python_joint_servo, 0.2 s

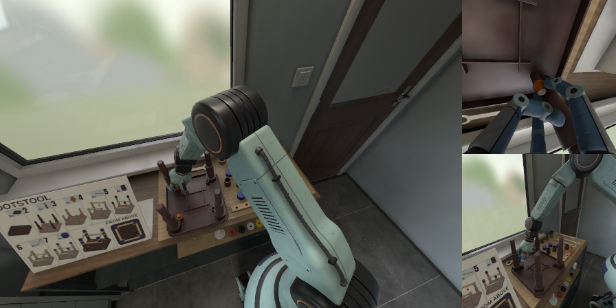R joints -27 41 100 33 21 -71, 486 317 75, 13 33 -93, 36 86 36, 28, tips 0 29 102, 17 8 149, -18 7 149. Torso joints 313. Base. Camera 44 187 743, 63 -19 -75, -29 -96 0
arm.servo_j([-0.467, 0.724, 1.750, 0.582, 0.372, -1.235])
arm.gripper.move(0.028)
arm.move_thumb(0.000, 0.029, 0.102)
arm.move_index(0.017, 0.008, 0.149)
arm.move_middle(-0.018, 0.007, 0.149)
torso.move(0.313)
base.move(0.000, 0.000, 0.000)

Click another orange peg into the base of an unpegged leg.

arm.servo_j([-0.467, 0.724, 1.750, 0.583, 0.373, -1.236])
arm.gripper.move(0.034)
arm.move_index(0.021, 0.011, 0.148)
arm.move_middle(-0.021, 0.010, 0.148)
